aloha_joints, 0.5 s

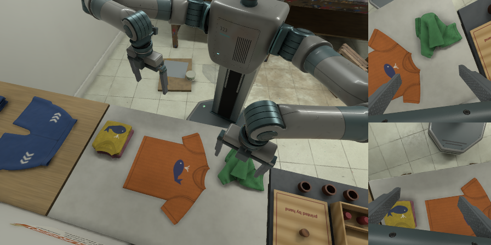R joints 111 46 -88 121 -69 96 -103, 481 -203 271, 0 0 -100, 0 100 0, 128. L joints 109 42 -94 98 -75 96 -123, 606 240 264, 0 0 -100, 0 100 0, 128. Torso joints 652. Base. Camera 878 220 875, -43 -29 -85, -53 85 -2
[1.907, 0.729, -1.646, 1.712, -1.302, 1.683, -2.153, 1.00, 1.932, 0.795, -1.544, 2.113, -1.207, 1.680, -1.799, 1.00, 0.652, 0.000, 0.000, 0.000]

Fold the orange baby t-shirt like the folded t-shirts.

[1.907, 0.731, -1.646, 1.711, -1.302, 1.683, -2.155, 1.00, 1.932, 0.791, -1.544, 2.112, -1.206, 1.680, -1.796, 1.00, 0.652, 0.045, -0.134, 0.156]
